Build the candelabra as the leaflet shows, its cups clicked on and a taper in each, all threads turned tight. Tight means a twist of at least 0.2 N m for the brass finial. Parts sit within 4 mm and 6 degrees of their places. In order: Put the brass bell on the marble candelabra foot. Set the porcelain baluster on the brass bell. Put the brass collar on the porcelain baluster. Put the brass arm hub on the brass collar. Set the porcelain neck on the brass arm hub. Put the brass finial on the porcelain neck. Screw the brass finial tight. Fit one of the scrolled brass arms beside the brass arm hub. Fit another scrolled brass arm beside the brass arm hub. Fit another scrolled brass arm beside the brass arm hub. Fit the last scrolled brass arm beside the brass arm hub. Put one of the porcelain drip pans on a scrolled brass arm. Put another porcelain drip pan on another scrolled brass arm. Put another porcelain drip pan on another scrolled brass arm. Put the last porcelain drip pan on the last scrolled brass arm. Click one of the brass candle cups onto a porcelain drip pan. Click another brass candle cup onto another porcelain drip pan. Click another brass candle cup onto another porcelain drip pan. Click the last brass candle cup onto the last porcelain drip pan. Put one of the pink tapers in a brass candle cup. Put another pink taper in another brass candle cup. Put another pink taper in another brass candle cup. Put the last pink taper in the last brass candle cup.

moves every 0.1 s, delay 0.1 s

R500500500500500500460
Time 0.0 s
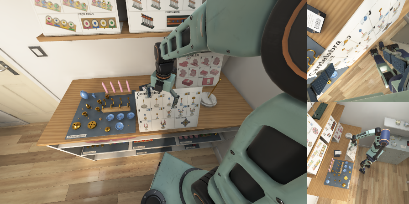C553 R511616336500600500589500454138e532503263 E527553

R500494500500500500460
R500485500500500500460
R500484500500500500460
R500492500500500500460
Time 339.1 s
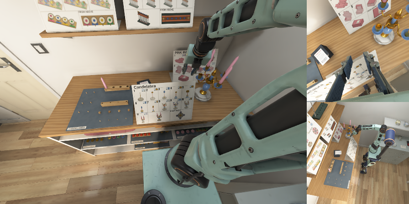C553 R550595374507590543598501482037e543500262 E493553

R445505505498488501500e486499510
R445507506499489501500e482499511
R446508506500490501500e478499511
R446509507501490500500
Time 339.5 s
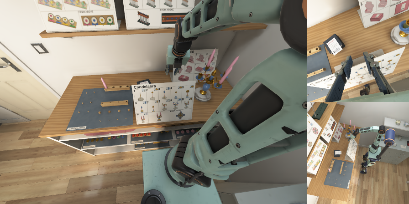C553 R526598377499591542600502499037e536499266 E493553

R446511508502491500500
R447514508503492501500
R448516508504492501500
R449517509504493501500
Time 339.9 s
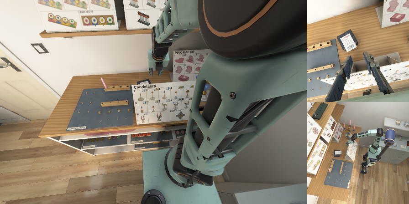C553 R502603380494590544599501512037e522500272 E493553

R449519509505493501500
R449519510505493502500
R450519511505493502500e464513511
R450519512505493502500e460516510
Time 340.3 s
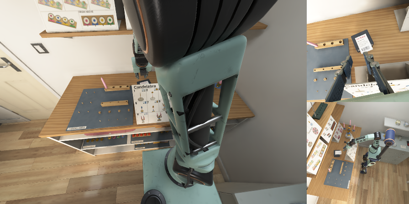C553 R480612385488586549598501522037e507504277 E493553

R449519513504493501500e462518511
R450518514503492501500e465520513
R450518515503492502500e467522513
R450518515503492502500e468524513
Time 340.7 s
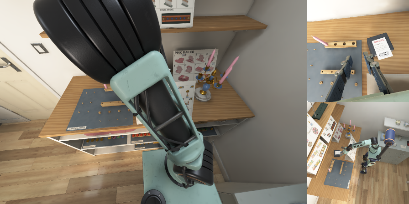C553 R458620391482584552595501533037e489513282 E493553

R450517516502491501500e467528513
R451516517502491501500e467531512
R451516517501490501500e466536511
R450517518501490501500e466541511
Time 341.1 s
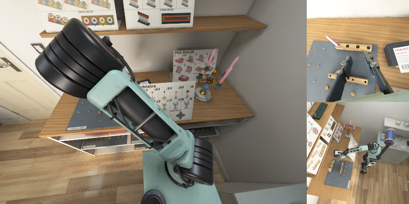C553 R436628398475582551590500544037e473526287 E493553

R449517519501490501500e470544512
R450517518502490501500e478541517
R451516518502490501500e483541520
R453515518501491501500e487542521
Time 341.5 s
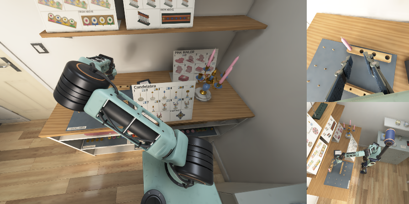C553 R414636406467582547582500557037e459545293 E493553

R461513515501492501500e493535521
R472509512501494502500
R486503507501497502500
R496500503
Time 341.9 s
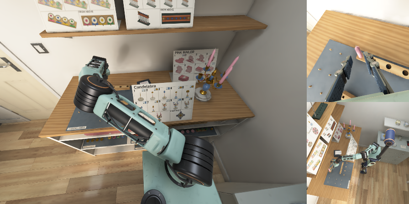C553 R399641411462582544576500565037e456560301 E493553

hold
hold
R501499501
hold
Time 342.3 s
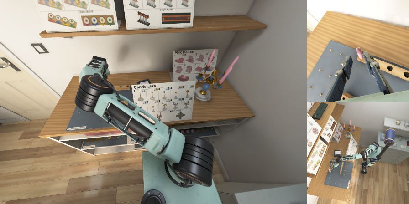C553 R398641412461581544575500566037e456561302 E493553

R501499501
R501499501
hold
hold
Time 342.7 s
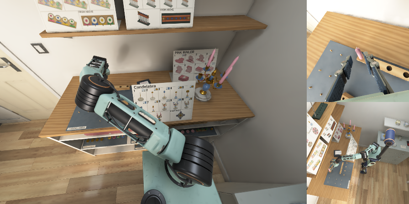C553 R399641412461581544575500566037e456561302 E493553

hold
R499504501503500503500
R499508502506500506500
R499511503509500508500e501492495
R499514505511500509500e498500497
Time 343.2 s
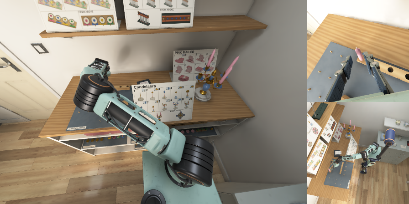C553 R398643412458577548575501566037e456559301 E493553

R496519509508501506500e494516500
R491520513e493528506
R489516513501500501500
R492511510
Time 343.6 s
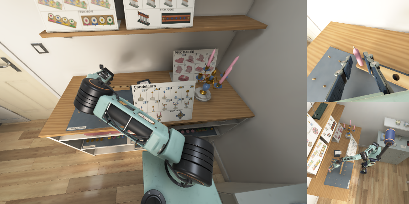C553 R396650416452568556576500565037e454565302 E493553

R496505504
hold
hold
R500499500500500500471
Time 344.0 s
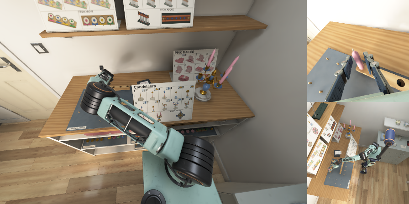C553 R394653419452567556576500565037e454569304 E493553

hold
R499500500
hold
hold
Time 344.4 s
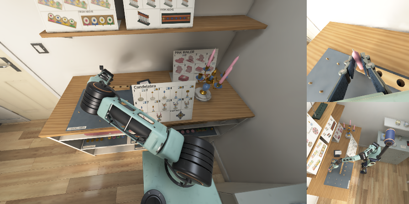C553 R394653419452567556576500565017e454569304 E493553

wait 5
R500501500
hold
hold
R500493500
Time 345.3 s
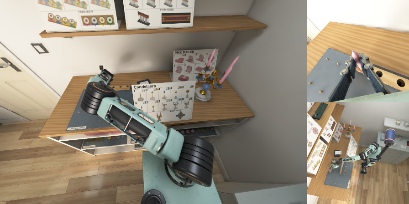C553 R394653419452567556576500565015e454569304 E493553

R500484500
R501472500
R504466499
R519465498
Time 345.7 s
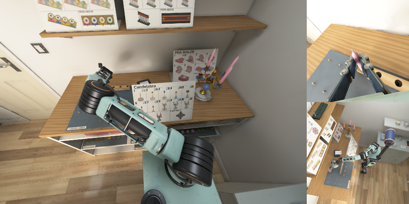C553 R394646419452567556576500565015e455565303 E493553

R535469497500499499500
R543471496e506472488
R545472495
R546473495
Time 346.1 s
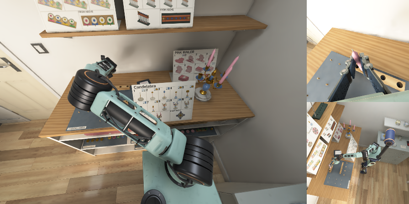C553 R407632417451567556575500566015e457553298 E493553

R548472496500500499500
R547473495
R546473495e519471496
R547473495e521472497
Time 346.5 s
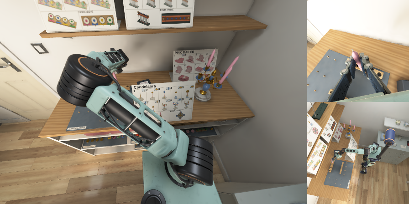C553 R427620415451567556575499566015e463540294 E493553

R548474495e521475496
R549475495500501499500e521476494
R549476494501502500500
R549477492502503501500
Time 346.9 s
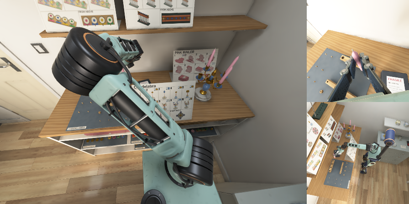C553 R448608412452567557576499565015e472528291 E493553

R550478492502504501500
R550479491502505501500
R551480490502507501500
R551482489503507502500
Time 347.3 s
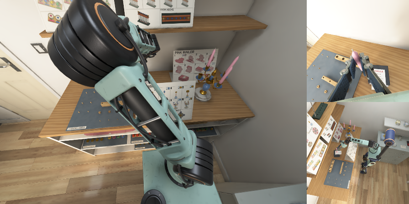C553 R470598408454564562579498561015e481519287 E493553

R551483489504508502500e526480486
R551485489504509502500e526482484
R553486488504510502500
R552487487505511502500
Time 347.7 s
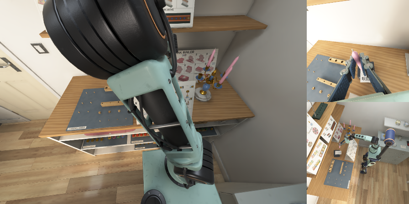C553 R492591403460559570586498551015e492510280 E493553

R551489488505512502500
R552490488505512502500
R554491489504513502500e502498491
R553494491503514501500
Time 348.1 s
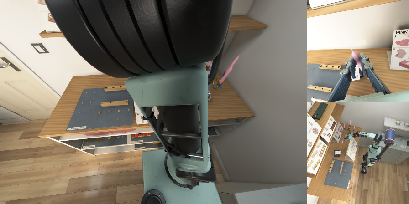C553 R515585397471552580594498535015e500505272 E493553

R554495494502515500500
R555497497501516499500
R556499498499516499500e500501508
R556501501497517499500
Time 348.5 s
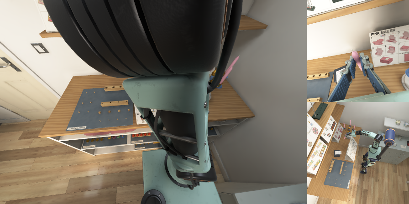C553 R539583393489549586599498514015e500505272 E493553

R554503503496517499500
R554505505495518499500
R552507507493518500500e518498516
R549508510492517501500e513501523
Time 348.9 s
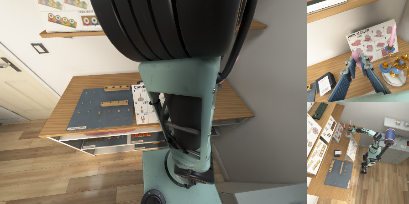C553 R563585394511554583599497488015e505504277 E493553

R545507511492516501500e498509534
R535507510493513501500
R523507507495509501500
R512504504497505500500
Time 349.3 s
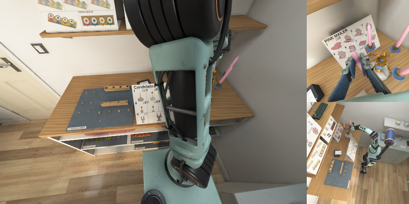C553 R582588398528564572594496467015e506508290 E493553

R504501501
hold
hold
R502506501500500501500
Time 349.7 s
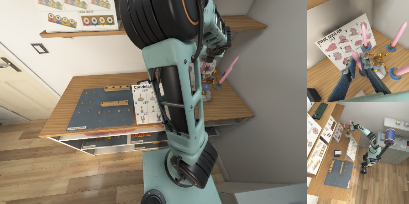C553 R586589399531566569593495462015e504510295 E493553

R504512501
R504512501500500501500
R502509500
R500508500
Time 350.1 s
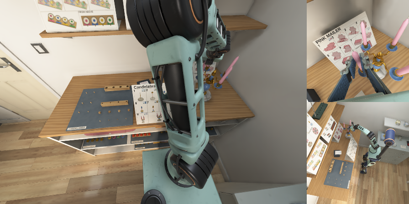C553 R587593399530566569593497462015e506511297 E493553

R501507500
hold
hold
hold
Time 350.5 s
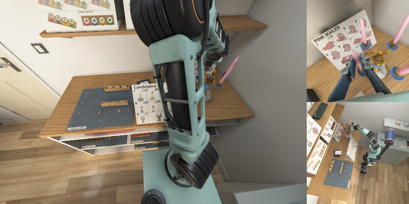C553 R587596399530566569593497462015e507511298 E493553

hold
R500506500
R500512500
R500510500
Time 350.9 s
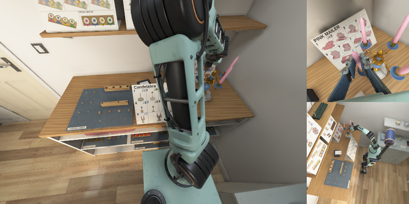C553 R587598399530566569593497462015e507511299 E493553

R500506500500500500517
hold
hold
hold
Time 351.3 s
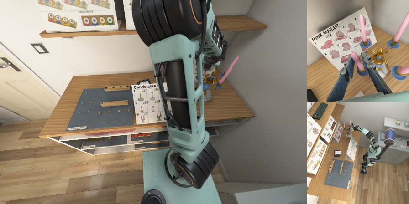C553 R587600399530566569593497462030e507512301 E493553

hold
hold
R495494489
R490487478
R489477472
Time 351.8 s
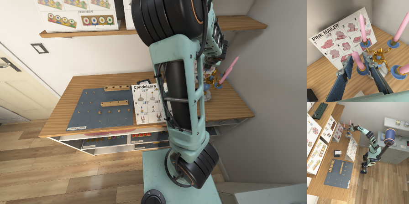C553 R586599397530566569593497462032e507511297 E493553

R490470473e490490460
R491462478e470502474
R492456483499500500500e460512488
R494459487e465513494
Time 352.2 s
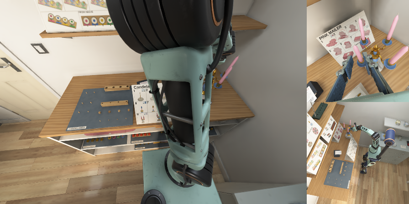C553 R582586386530566569593497463032e502506282 E493553

R497470490
R499484495
R500494499
hold
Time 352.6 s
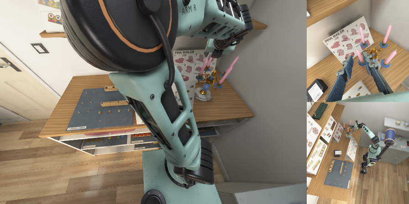C553 R580573382530566569593497463032e492510280 E493553

hold
hold
hold
hold
